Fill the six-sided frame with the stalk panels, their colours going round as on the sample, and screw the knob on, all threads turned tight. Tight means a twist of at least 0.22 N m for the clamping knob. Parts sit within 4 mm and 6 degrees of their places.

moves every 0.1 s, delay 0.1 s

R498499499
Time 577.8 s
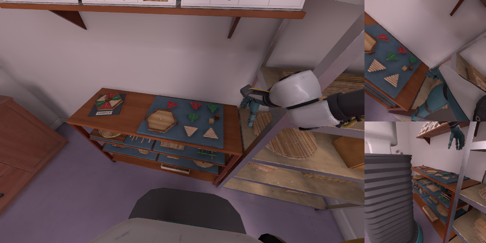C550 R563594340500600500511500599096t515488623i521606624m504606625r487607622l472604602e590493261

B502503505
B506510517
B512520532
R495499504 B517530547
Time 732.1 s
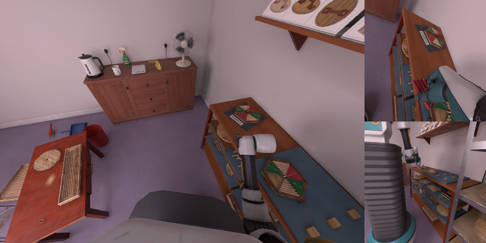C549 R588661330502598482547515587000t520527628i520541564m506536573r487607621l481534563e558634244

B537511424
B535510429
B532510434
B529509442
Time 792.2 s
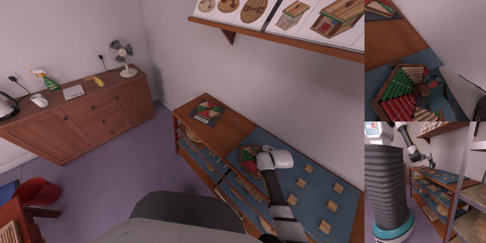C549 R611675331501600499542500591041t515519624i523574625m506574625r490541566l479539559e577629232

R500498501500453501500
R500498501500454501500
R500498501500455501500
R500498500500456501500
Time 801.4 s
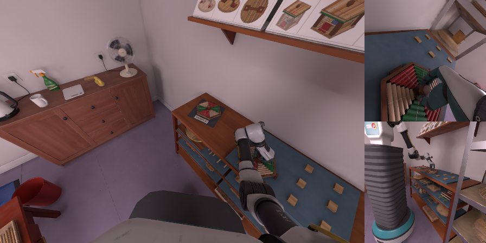C549 R612675331501600500581499442026t514526624i524565625m507569626r490543555l478541551e559625271

Rt500496500i500504500m500504500
Rt500489500i500512500m500511499r500498502l500499501
Rt501489500i500513500r500499503l500499503
Rt501493500i500508500m499505499r500498507l501498507
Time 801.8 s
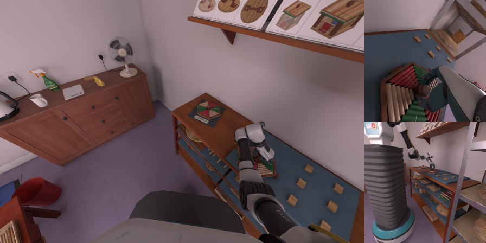C549 R612675331501600500581499441042t514518624i524574625m507576626r490542556l478541551e560624271

Rt501499500r500499506
Rr500499503l500500503
Rm500499500r500500502l500500502
R498491499500501500500r500500502l500500502
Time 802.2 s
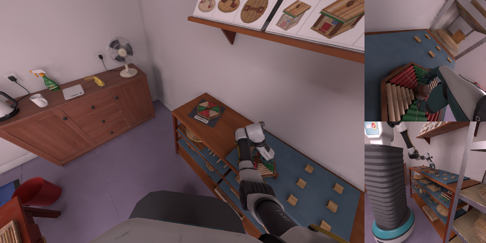C549 R612675331501600500581499441049t515515624i524579625m506579625r490540562l478539557e560624271

R497481498
R497468498500497500500r500500502
R498459498500489500500r500500502
R499457499500485500500
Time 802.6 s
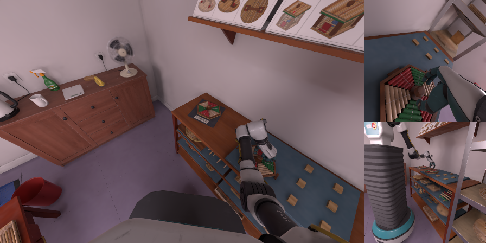C549 R611667331501600500582499443049t515515624i524579625m506578625r490540565l478539559e560625270

R499462499500484500500
R499474499500489500500
R499486500
hold
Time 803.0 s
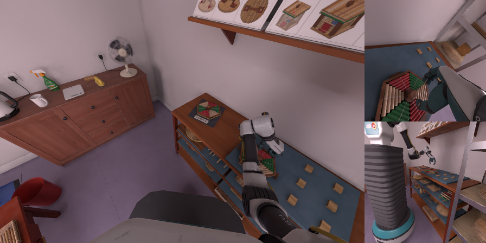C549 R611654331501600501591500459049t515515624i524579625m506578625r490540566l478539559e561626267

R499498500500500500500
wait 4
R499499499
R500499500
hold
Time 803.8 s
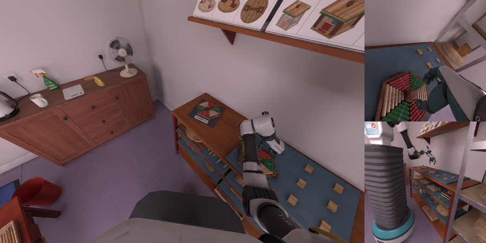C549 R611654331501600501591500459049t515515624i524579625m506578625r490540566l478539559e562626267

hold
hold
hold
hold
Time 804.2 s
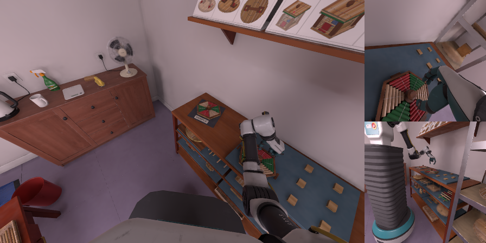C549 R612654331501600501591500459049t515515624i524579625m506578625r490540566l478539559e562626267

hold
hold
R499499499
hold
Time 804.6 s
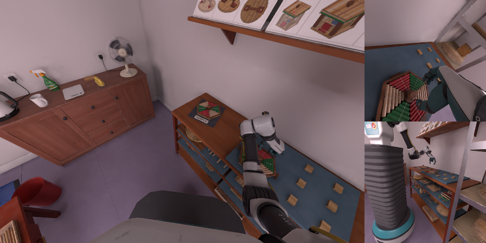C549 R612654331501600501591500459049t515515624i524579625m506578625r490540566l478539559e562626267

done
